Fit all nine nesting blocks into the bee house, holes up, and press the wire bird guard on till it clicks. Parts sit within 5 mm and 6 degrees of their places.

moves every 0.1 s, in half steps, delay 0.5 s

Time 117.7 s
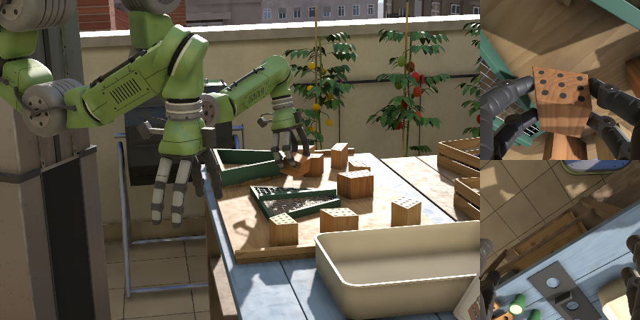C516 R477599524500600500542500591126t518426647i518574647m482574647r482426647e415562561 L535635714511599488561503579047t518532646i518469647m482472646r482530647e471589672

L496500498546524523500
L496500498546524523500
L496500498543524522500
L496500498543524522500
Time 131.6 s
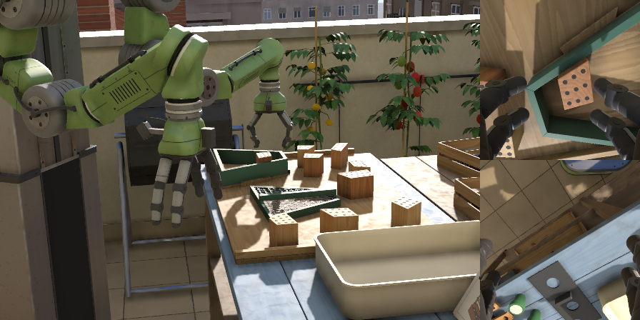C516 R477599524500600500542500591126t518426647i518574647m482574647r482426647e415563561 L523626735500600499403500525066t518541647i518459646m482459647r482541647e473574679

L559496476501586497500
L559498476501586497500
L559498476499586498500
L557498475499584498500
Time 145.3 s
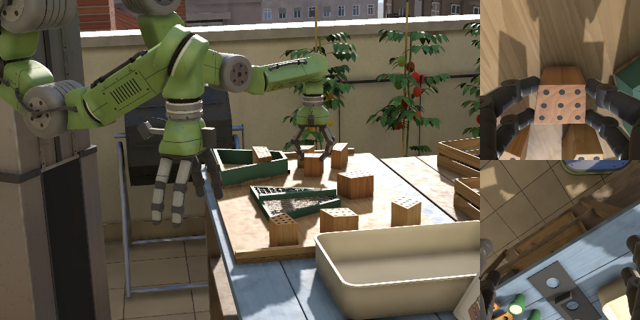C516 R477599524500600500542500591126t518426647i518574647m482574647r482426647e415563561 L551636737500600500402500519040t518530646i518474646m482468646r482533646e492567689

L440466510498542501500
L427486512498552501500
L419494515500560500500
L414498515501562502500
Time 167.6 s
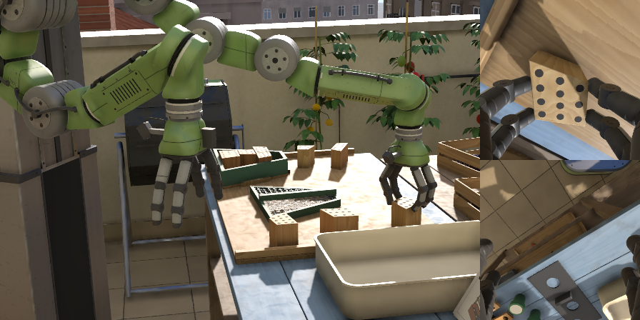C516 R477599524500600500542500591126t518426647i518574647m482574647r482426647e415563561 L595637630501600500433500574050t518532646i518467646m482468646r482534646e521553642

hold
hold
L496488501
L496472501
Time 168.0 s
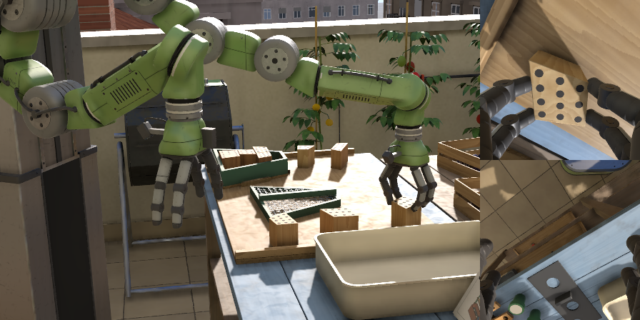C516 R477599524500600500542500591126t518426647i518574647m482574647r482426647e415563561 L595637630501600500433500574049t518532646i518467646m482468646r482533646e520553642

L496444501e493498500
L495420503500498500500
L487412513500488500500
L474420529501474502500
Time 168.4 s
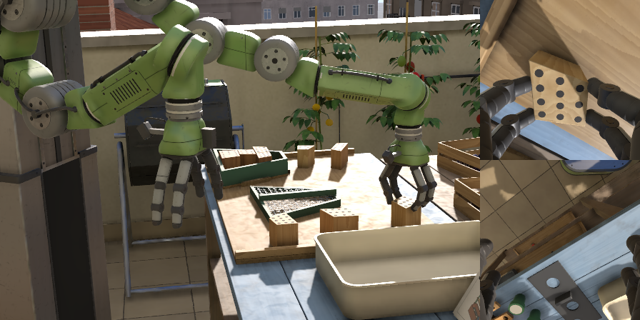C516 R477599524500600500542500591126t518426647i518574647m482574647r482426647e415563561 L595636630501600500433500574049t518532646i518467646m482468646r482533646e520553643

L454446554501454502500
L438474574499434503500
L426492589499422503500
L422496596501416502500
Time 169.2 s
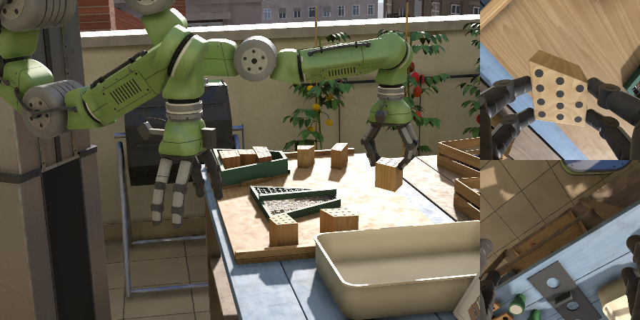C516 R477599524500600500542500591126t518426647i518574647m482574647r482426647e415563561 L582615645501600500407500537049t518532646i518467646m482468646r482533646e505555651

L420500597501412502500e440518525
L420500597501412502500e445524522
L419500596501412502500e450528518
Re502500499 L418498598501412502500e454526518
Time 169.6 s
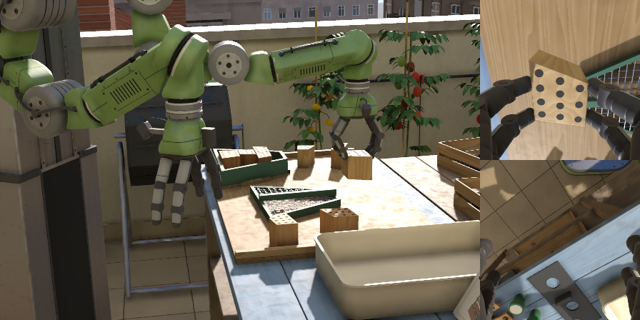C516 R477599524500600500542500591126t518426647i518574647m482574647r482426647e415563561 L564615668500600500405500467049t518532646i518467646m482468646r482533646e489557658

L420498597501414502500e460514516
L419500596501414502500e465514516
L419500596501412502500e469508515
L419500596501412502500e475502516
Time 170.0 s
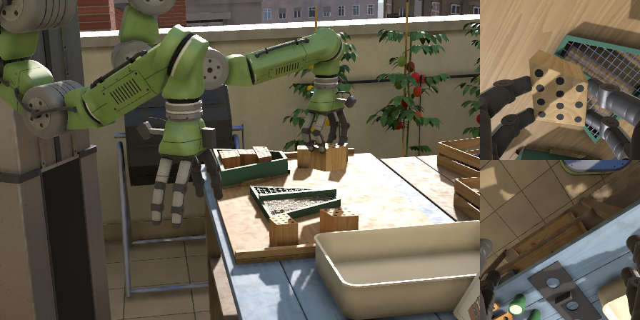C516 R477599524500600500542500591126t518426647i518574647m482574647r482426647e415563561 L549615685500600500437499422049t518532646i518467646m482468646r482533646e476562663

L419500596501412502500e481506519
L419500596501414502500e485504521
L420498597501414502500e489496527
L420498597501414502500e491490530
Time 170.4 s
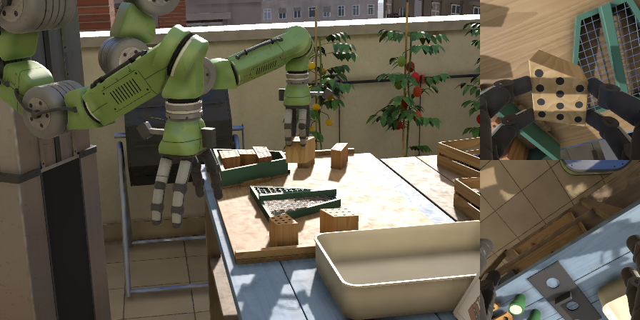C516 R477599524500600500542500591126t518426647i518574647m482574647r482426647e415563561 L533615705500600499495499400049t518532646i518467646m482468646r482533646e468565666

L419500596501414502500e492490536
L419498596503414501500e493490540
L421498595503414501500
L424498592503416501500
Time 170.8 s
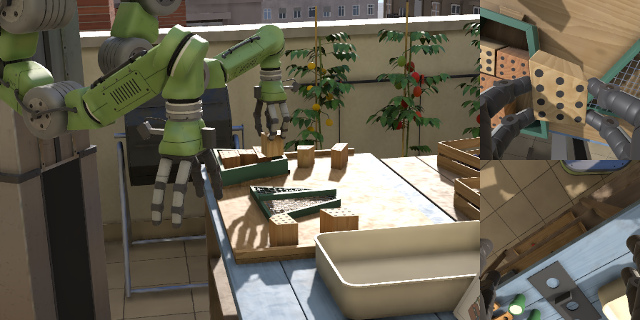C516 R477599524500600500542500591126t518426647i518574647m482574647r482426647e415563561 L516615726500600498555499416049t518532646i518467646m482468646r482533646e465565671

L433498580501428502500
L446498564501442502500
L464504540503462501500
L481508519503480501500
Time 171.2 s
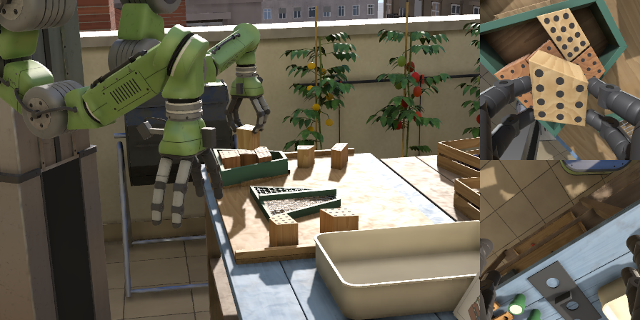C516 R477599524500600500542500591126t518426647i518574647m482574647r482426647e415563561 L500615746501600498594499465049t518532646i518467646m482468646r482533646e463562679

L492510505
L497510499
hold
hold
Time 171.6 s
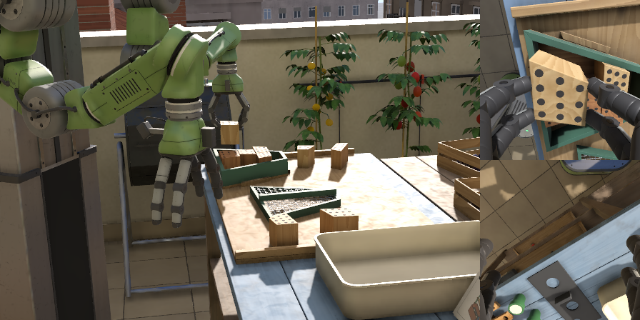C516 R477598525500600500542500591126t518426647i518574647m482574647r482426647e415563561 L489616759501600498600499507049t518532646i518467646m482468646r482533646e462559688

hold
hold
hold
hold
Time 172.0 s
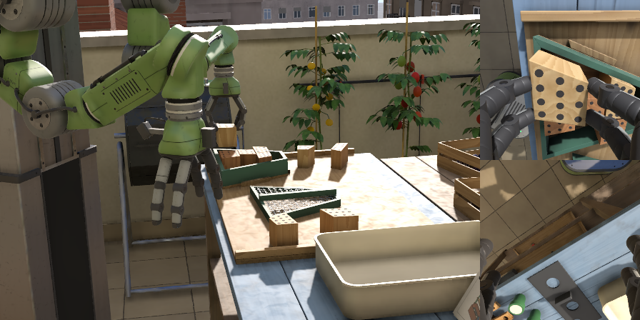C516 R477599524500600500542500591126t518426647i518574647m482574647r482426647e415563561 L488618760500600499599500510049t518532646i518467646m482468646r482533646e462560688

L498498497
hold
L499498498
hold
L499498498
hold
L498502497
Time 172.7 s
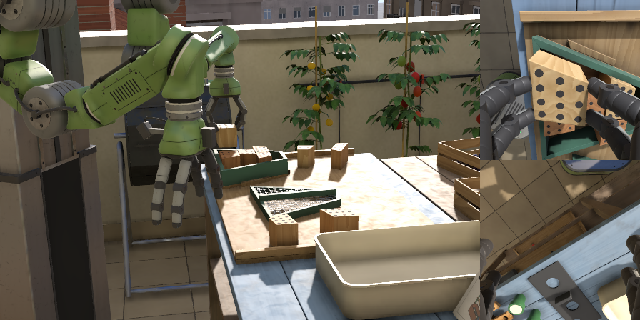C516 R477599524500600500542500591126t518426647i518574647m482574647r482426647e415563561 L488618760500600499599500510049t518532646i518467646m482468646r482533646e462560688

L497506495
L497512495
L498514497
L498514497
L498512497502500499500
L499518498
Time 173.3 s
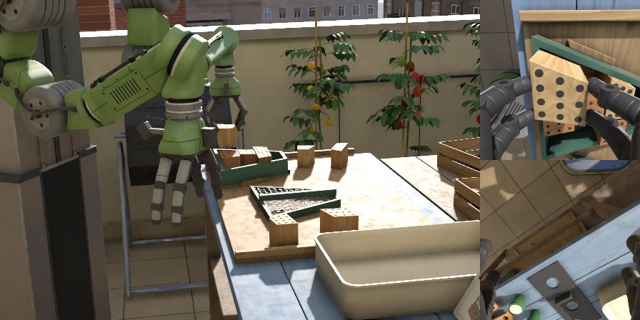C516 R477599524500600500542500591126t518426647i518574647m482574647r482426647e415563561 L488619760500600499599500510049t518532646i518467646m482468646r482533646e462561688

L497526499
L497532499
L497536499
L496536501
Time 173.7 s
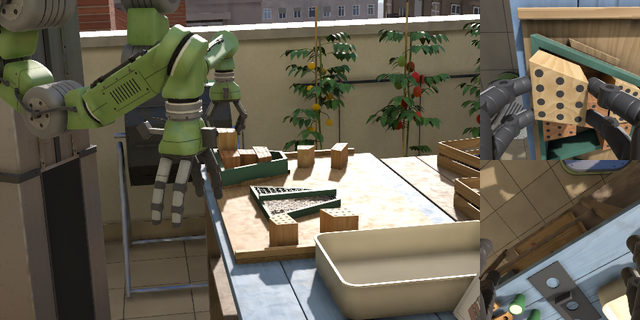C516 R477599524500600500542500591126t518426647i518574647m482574647r482426647e415563561 L488622759500600499600500510049t518532646i518467646m482468646r482533646e462562687

L496530501
L497522499
L496516498
hold
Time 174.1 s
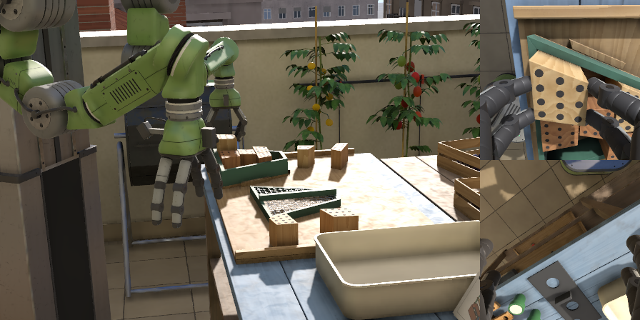C516 R477599524500600500542500591126t518426647i518574647m482574647r482426647e415563561 L488628759501600500599499510049t518532646i518467646m482468646r482533646e462565687

hold
hold
Lt500491498i500514497m500512497r500486497
Lt499500500i500501500m500501500r500499500
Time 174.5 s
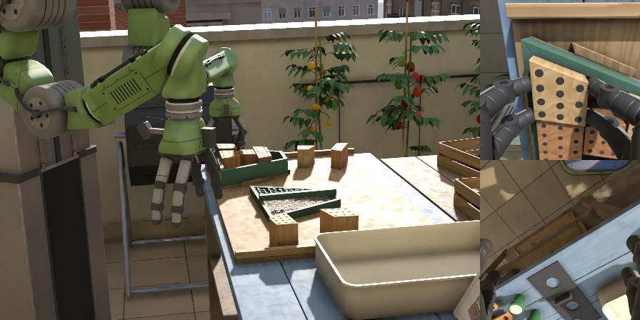C516 R477599524500600500542500591126t518426647i518574647m482574647r482426647e415563561 L488635760501600500599499510049t518532646i518467646m482468646r482533646e462567687

Lt500501500i500499500m500499500r500501500
Lt500501500i500498500m500498500r500501500
Lt500501500i500498500m500498500r500501500
L499498498t500502500i500497500m500497500r500502500
L499490498t500509500i500492500m500491500r500508500
L499478498t500514500i500487500m500486500r500514500
L502460496500502500500t500513500i500488500m500487500
L508450490500510500500t500507500m500491500
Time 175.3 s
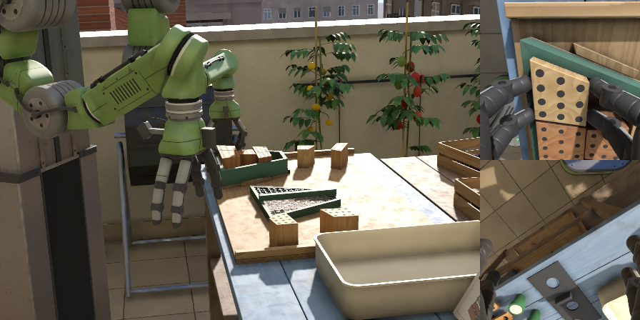C516 R477599524500600500542500591126t518426647i518574647m482574647r482426647e415563561 L487635760501600500599499510055t518535646i518465646m482466646r482536646e461567687

L524460478500528500500i500496500
L539478460500546500500r500501500
L555492445500562500500
L563498432498576501500
L569498426497584499500e510514465
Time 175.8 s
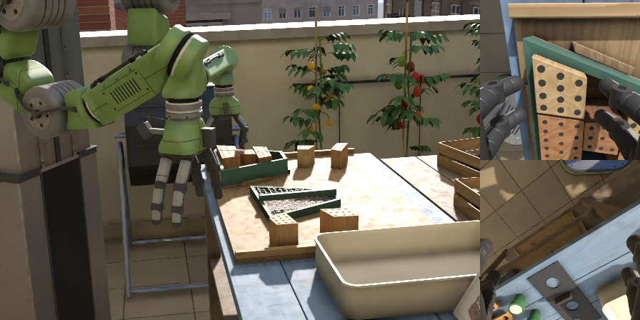C516 R477599524500600500542500591126t518426647i518574647m482574647r482426647e415563561 L488630759501600500600499509081t518549647i518453646m482453646r482549647e462564686

L569498422497584499500e509516466
Re500498500 L566500421499584498500e507516467
L565498420499584498500
L561498417499584498500
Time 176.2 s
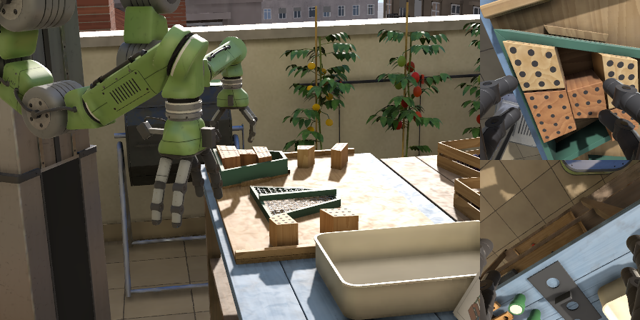C516 R477599524500600500542500591126t518426647i518574647m482574647r482426647e415563561 L497626750500600500596500472084t518550647i518450647m482450647r482550646e463565680

L558498417497584499500
L556500414497584499500
L555500412499586498500
L552500411499584498500
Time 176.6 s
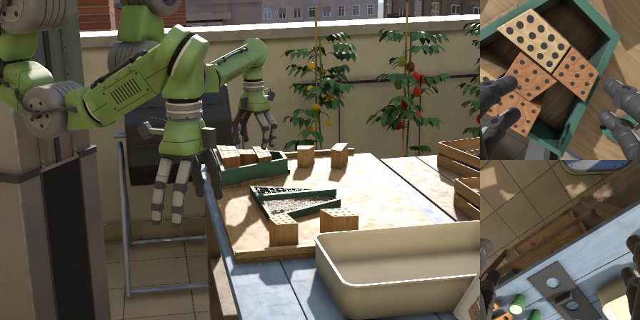C516 R477599524500600500542500591126t518426647i518574647m482574647r482426647e415563561 L512626734500600500561500421084t518550647i518450647m482450647r482550647e465568673

L549498411497584499500
L544498410497584499500e510512482
Re500500500 L543498408499584498500e510516482
L540500404499584498500
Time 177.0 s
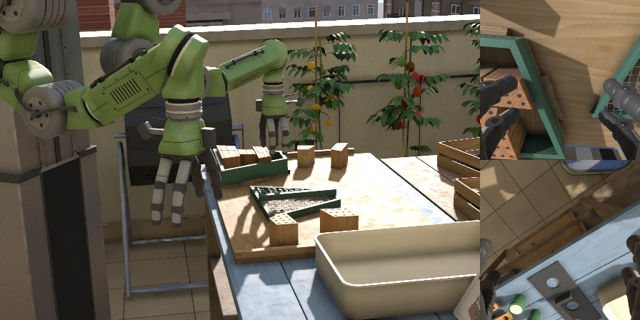C516 R477599524500600500542500591126t518426647i518574647m482574647r482426647e415563561 L525626716499600500504500400084t518550647i518450647m482450647r482550647e466570667

L538498404497584499500
L533498404497584499500
L530498404497584499500
L528498403499584498500
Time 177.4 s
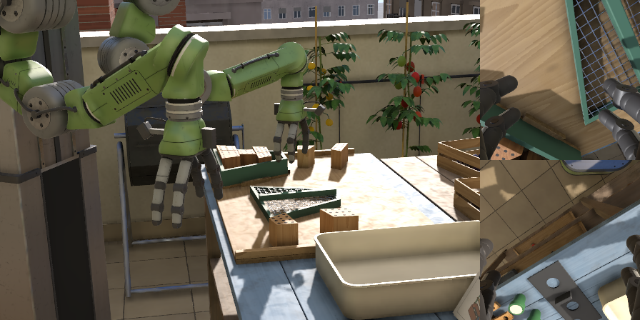C516 R477599524500600500542500591126t518426647i518574647m482574647r482426647e415563561 L536625697499600500444499417084t518550647i518450647m482450647r482550647e468572663

L527498402499584498500
L523500399497586499500
L520498399497586499500
L518498400497584499500e522510476
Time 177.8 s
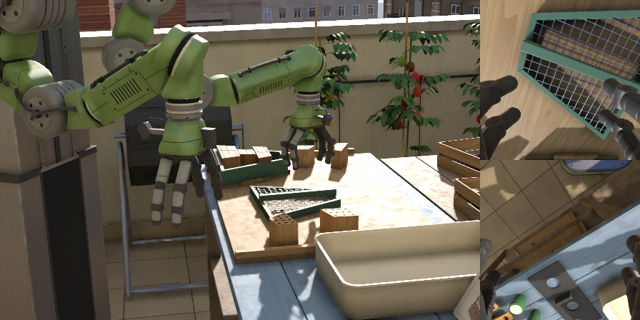C516 R477599524500600500542500591126t518426647i518574647m482574647r482426647e415563561 L544626676499600500406499465084t518550647i518450647m482450647r482550647e470573659

Re502500499 L514498400497584499500e523512473
L511498400497584499500
L508498399499584498500
L506498403499580498500
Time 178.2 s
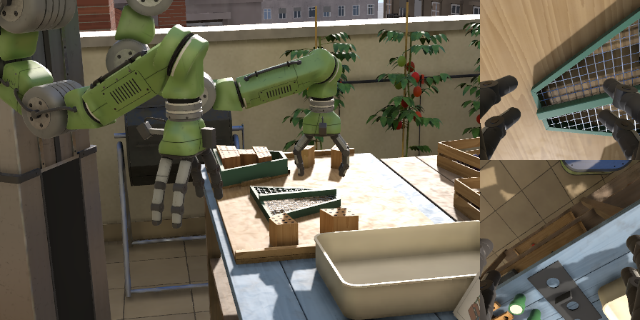C516 R477599524500600500542500591126t518426647i518574647m482574647r482426647e415563561 L550626655499600500404499527084t518550647i518450647m482450647r482550647e474574654

L503500412497572499500
L501508435498554501500
L500518457498536501500
L500520478499518498500
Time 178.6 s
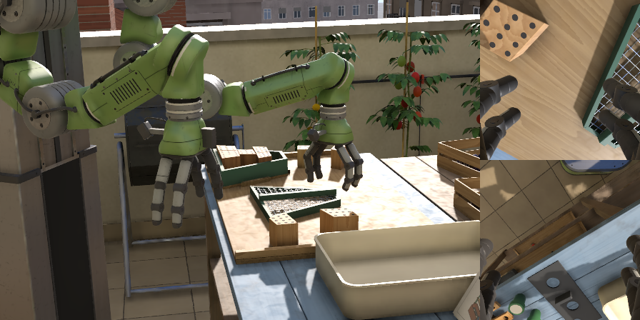C516 R477599524500600500542500591126t518426647i518574647m482574647r482426647e415563561 L553625634499600500438500578084t518550647i518450647m482450646r482550647e479576648

L498516494499506498500
hold
L497502502
hold
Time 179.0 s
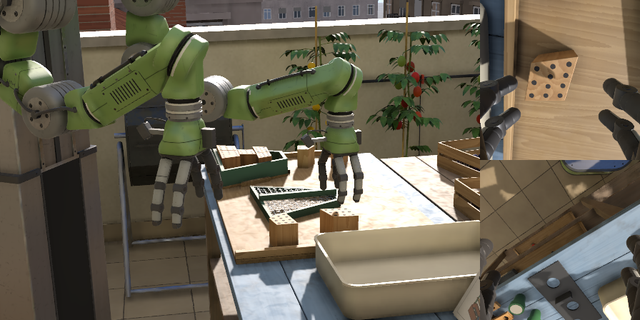C516 R477599524500600500542500591126t518426647i518574647m482574647r482426647e415563561 L554627617499600500480499598084t518550647i518450647m482450646r482550647e483576642

hold
hold
hold
hold
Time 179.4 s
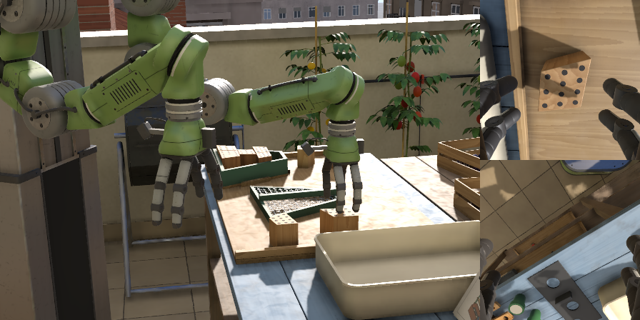C516 R477599524500600500542500591126t518426647i518574647m482574647r482426647e415563561 L554630615499600500485500599084t518550647i518450647m482450646r482550647e483577642

L499498503
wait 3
L498506501t500494500i500505500m500505500r500495500
L499512503
L499524503i500505500m500505500r500495500
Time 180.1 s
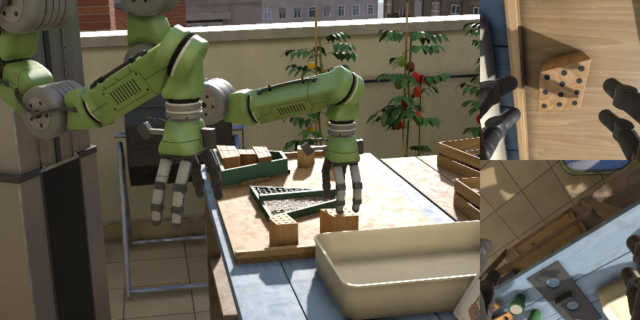C516 R477599524500600500542500591126t518426647i518574647m482574647r482426647e415563561 L554630616500600500485500599084t518550647i518450647m482450646r482550647e483577642

L498530501501500497500i500505500m500505500r500495500
L498528501i500505500m500505500r500495500
L498518501i500505500m500505500r500495500
Lt500496500i500505500m500505500r500495500
Lt500495500i500505500m500505500r500495500
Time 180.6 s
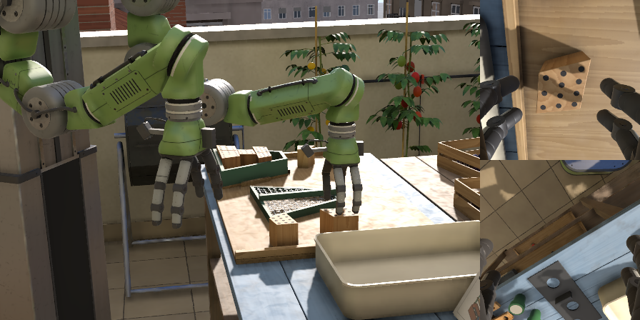C516 R477599524500600500542500591126t518426647i518574647m482574647r482426647e415563561 L554632616500600500485500599075t518545647i518454647m482454646r482547646e483578642

Lt500495500i500505500m500505500r500495500
Lt500495500i500505500m500505500r500495500
Lt500495500i500505500m500505500r500495500
Lt500495500i500505500m500505500r500495500
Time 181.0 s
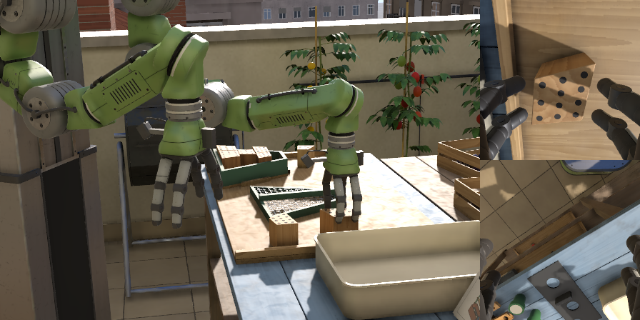C516 R477599524500600500542500591126t518426647i518574647m482574647r482426647e415563561 L554637616500600500485500599069t518544647i518459647m482459646r482541646e482580643

Lt501500500i500505500m500499500r500495500
Lt500501500i500501500m500499500r500500501
Lt500493498i500509498m500510498r500491498
Lt500485497i500519495m500521495r500481495
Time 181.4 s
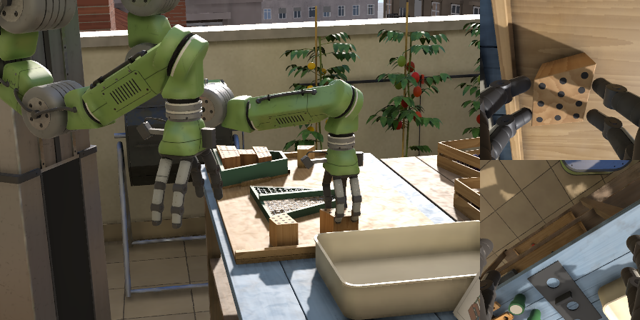C516 R477599524500600500542500591126t518426647i518574647m482574647r482426647e415563561 L554637616501600500485500599057t518537647i518465647m482464647r482536647e482580643

Lt500480496i500527492m500528493r500473492
Lt500482496m500526493
hold
hold
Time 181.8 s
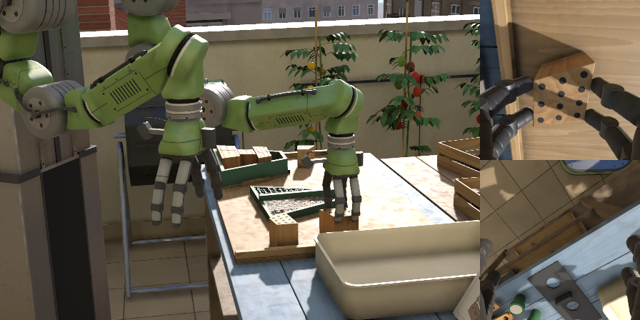C516 R477599524500600500542500591126t518426647i518574647m482574647r482426647e415563561 L554637616501600500485500599054t519537647i518467647m482464647r482534647e482580643

hold
L498488501
L498474501
L498446501
L499420506
L504412521500494500500
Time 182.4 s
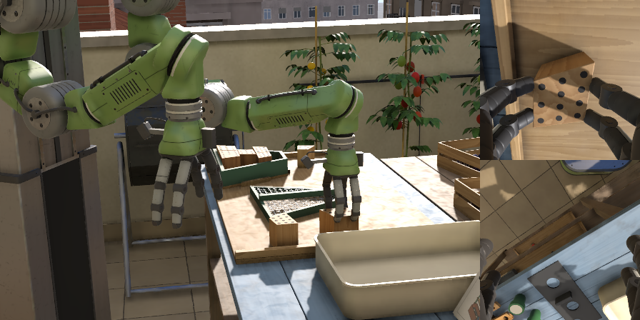C516 R477599524500600500542500591126t518426647i518574647m482574647r482426647e415563561 L554637616501600500485500599050t518534646i518469646m482467646r482532646e482580643

L511420543501486502500
L517448577499474503500
L522476607498466501500e512490533
L521494627500460500500e509500539
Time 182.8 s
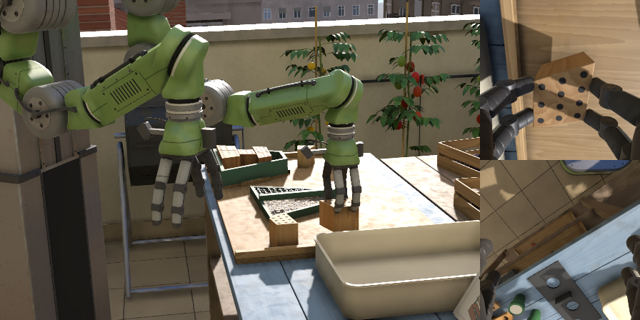C516 R477599524500600500542500591126t518426647i518574647m482574647r482426647e415563561 L554627616501600500485500599050t518534646i518469646m482467646r482532646e482576643

L515496633501458502500e507500541
L506498637503456501500e504500543
L496498636502456499500e498500542
L481498636502456499500e491500542
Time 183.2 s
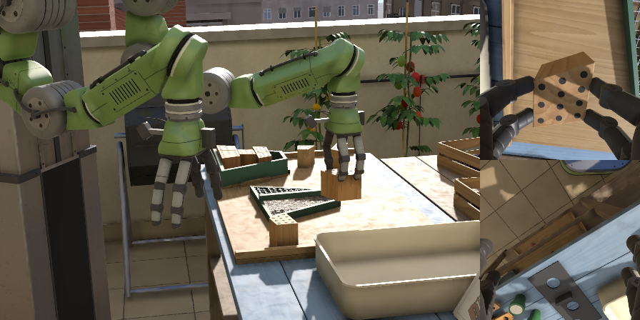C516 R477599524500600500542500591126t518426647i518574647m482574647r482426647e415563561 L558616631500600499468501595050t518534646i518469646m482467646r482532646e484571647

L469498635503456501500e486500540
L455498629503456501500e478502536
L444498623502458499500e471506533
L427500615500458500500
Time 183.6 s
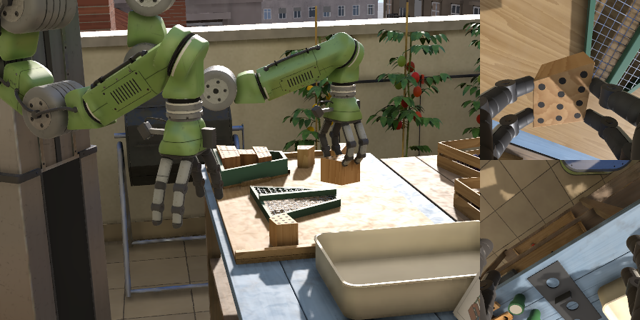C516 R477599524500600500542500591126t518426647i518574647m482574647r482426647e415563561 L560616660500600499440501580050t518534646i518469646m482467646r482532646e485571656

L415498608501456502500
L403496597503456501500
L395496588503456501500
L387498576501456502500
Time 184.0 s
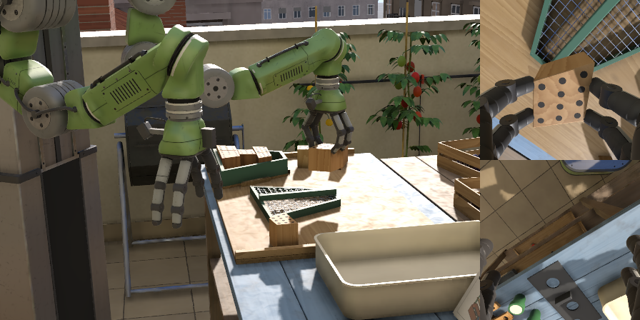C516 R477599524500600500542500591126t518426647i518574647m482574647r482426647e415563561 L551616687500600499418500557050t518534646i518469646m482467646r482532646e480572664

L382498567501458502500e448506493
L376498559501458502500e448508486
L376498552501458502500e455504482
L389498539501462502500e464502481
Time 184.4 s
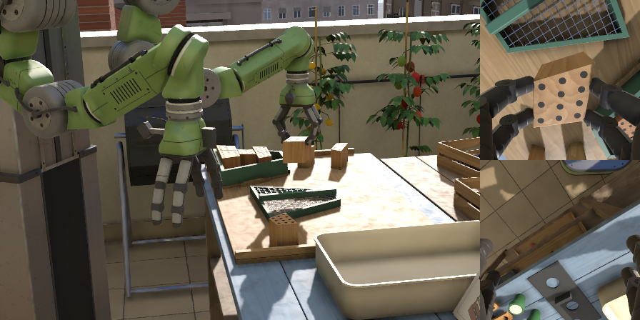C516 R477599524500600500542500591126t518426647i518574647m482574647r482426647e415563561 L532616709500600499404501528050t518534646i518469646m482467646r482532646e469572667

L408500527501470502500e473502484
L440504518501482502500e485504488
L469508508501492502500e494506494
L489512502
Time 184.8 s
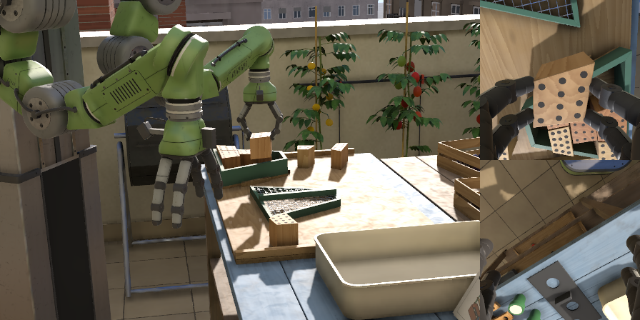C516 R477599524500600500542500591126t518426647i518574647m482574647r482426647e415563561 L507616722501600499400501497050t518534646i518469646m482467646r482532646e459573665

L497512499
hold
hold
L497498499500498500500
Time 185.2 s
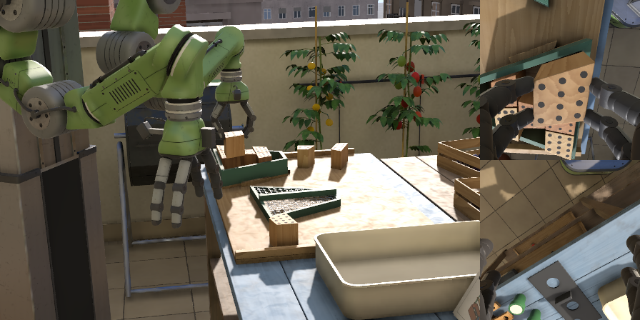C516 R477599524500600500542500591126t518426647i518574647m482574647r482426647e415563561 L493617726501600500402500482050t518534646i518469646m482467646r482532646e455574662

hold
L497498499500500500500
L500500500
L497502499
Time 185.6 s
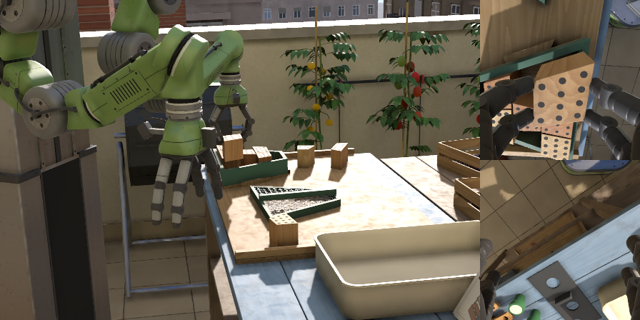C516 R477599524500600500542500591126t518426647i518574647m482574647r482426647e415563561 L493618726500600500402500482050t518534646i518469646m482467646r482532646e455575662

L497506499
L497512499
L497514499
L498512501
L498512501
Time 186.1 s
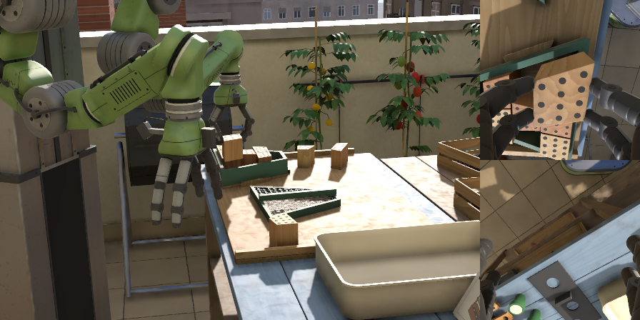C516 R477599524500600500542500591126t518426647i518574647m482574647r482426647e415563561 L493619726500600500402500481050t518534646i518469646m482467646r482532646e455575662

L498520501
L498528501
L497534499
L499536498
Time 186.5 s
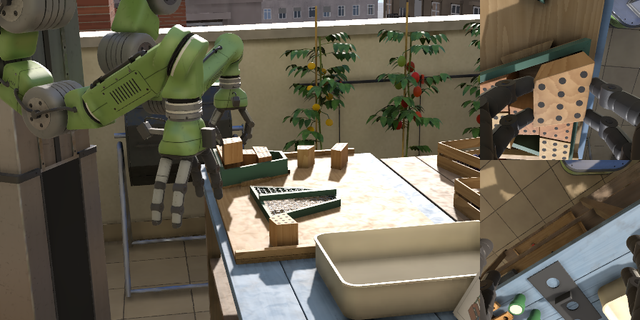C516 R477599524500600500542500591126t518426647i518574647m482574647r482426647e415563561 L492621726500600500402500481050t518534646i518469646m482467646r482532646e454577662

L498536497
L496532498
L496522498
L497514499
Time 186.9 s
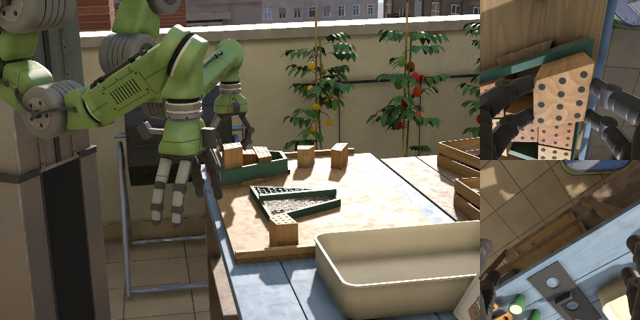C516 R477599524500600500542500591126t518426647i518574647m482574647r482426647e415563561 L492626726500600499402500481050t518534646i518469646m482467646r482532646e454579662

L497508499
hold
hold
Lt500491498i500513497m500513497r500487497
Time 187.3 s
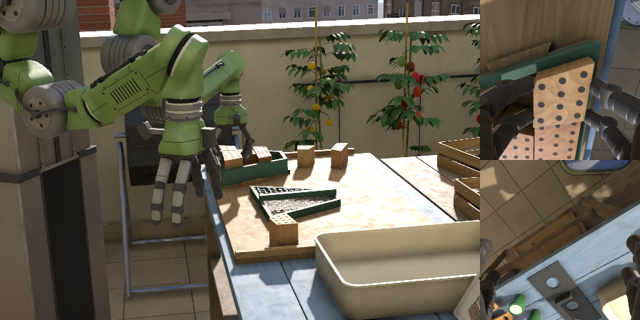C516 R477599524500600500542500591126t518426647i518574647m482574647r482426647e415563561 L492634726500600499402500481050t518534646i518469646m482467646r482532646e454582661

L499498498t500501500i500501500m500501500r500500501
Li500499500m500499500r500501500
Lt500502500i500499500m500499500r500501500
Li500498500m500498500r500501500
